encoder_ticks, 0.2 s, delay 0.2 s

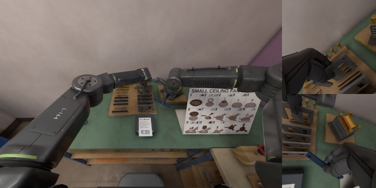R joints 105 39 -117 105 84 -68 101, 503 -132 1012, -32 30 -90, 77 -48 -43, 1, tips 12 32 104, 19 45 106, 6 46 105, -8 36 47, -19 35 42. L joints 87 1 -105 54 60 -58 71, 674 -22 982, 1 0 -100, -100 -6 -1, 0, tips 13 -32 104, 20 -45 105, 6 -46 105, -8 -34 49, -17 -33 45. Torso joints 791. Base. Head 0 46. Camera 135 6 1463, 69 0 -72, 0 -100 0
3242,2494,722,3244,3007,1275,3195,1,12,32,104,19,45,106,6,46,105,-8,36,47,-19,35,42,3037,2059,848,2662,2730,1383,2858,0,13,-32,104,20,-45,105,6,-46,105,-8,-34,49,-17,-33,45,791,0,0,2048,2048,2569

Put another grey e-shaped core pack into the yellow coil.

3242,2494,722,3244,3006,1275,3195,0,15,46,99,18,37,103,5,39,101,-8,36,47,-18,35,42,3095,2081,891,2658,2817,1332,2806,1,15,-50,97,18,-36,101,4,-37,100,-9,-35,47,-17,-34,44,791,0,0,2048,2049,2569
